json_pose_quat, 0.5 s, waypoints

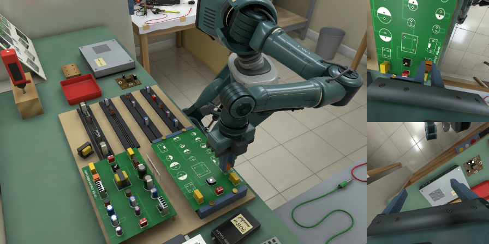R 401 -229 218, 0 0 -100, 0 100 0, 110. L 182 558 72, 0 0 -100, -93 -36 0, 14. Base. Camera 371 1035 656, -12 -74 -66, -99 15 0
{"right": {"position": [0.401, -0.229, 0.218], "rotation": [0.000, 0.000, -1.000, 0.000], "gripper": 0.110}, "left": {"position": [0.182, 0.558, 0.072], "rotation": [0.002, -0.823, 0.568, -0.001], "gripper": 0.014}, "base": [0.000, 0.000, 0.000]}

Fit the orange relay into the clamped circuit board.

{"left": {"position": [0.181, 0.558, 0.062], "rotation": [0.001, -0.823, 0.568, 0.001], "gripper": 0.000}}
